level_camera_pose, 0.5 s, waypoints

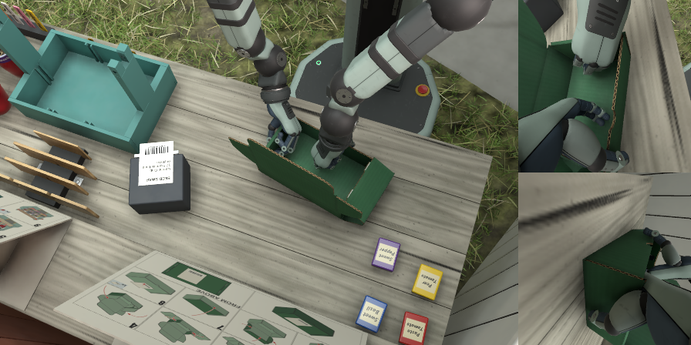R -75 1090 484, -48 69 -54, 82 12 -57, 8, tips 13 26 104, 19 47 104, 5 46 102, -10 40 53. L 66 1080 465, 50 84 22, 77 -55 33, 51, tips 12 -7 104, 19 -71 105, 5 -72 105, -8 -34 56. Base. Camera 1111, -10 93 36, 99 10 0
R481773371452569446582512443008t500500500i500500500m500500500r500500500 L517770366550584522577445533051t500500500i500500500m500500500r500500500 B500500500

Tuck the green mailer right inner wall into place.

R481771371454570446582511444015t501497500i500504500m500504500r500500499 L517771366551583522577445532058t499499500i502486498m500497501
